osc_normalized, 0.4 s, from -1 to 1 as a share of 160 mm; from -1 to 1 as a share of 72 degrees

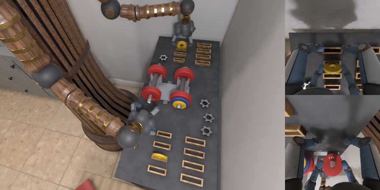R 439 -208 852, 1 67 -74, -71 53 47, 102, tips 0 -61 179, 61 0 179, 0 61 179, -61 0 179. L 551 419 859, 0 26 -97, 71 68 19, 90, tips 0 52 179, 52 0 179, 1 -57 180, -58 1 180. Base. Camera 583 -547 1621, -21 50 -84, 96 26 -9

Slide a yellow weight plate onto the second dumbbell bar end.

[0.000, 0.000, 0.000, 0.000, 0.000, 0.000, -0.05, 0.000, 0.000, 0.000, 0.000, 0.000, 0.000, 0.000, 0.000, 0.000, 0.000, 0.000, 0.000, -0.086, -0.167, 0.218, 0.000, 0.000, 0.000, 0.24, 0.000, 0.000, 0.000, 0.000, 0.000, 0.000, -0.007, 0.017, -0.005, 0.030, -0.004, -0.006, 0.000, 0.000, 0.000]
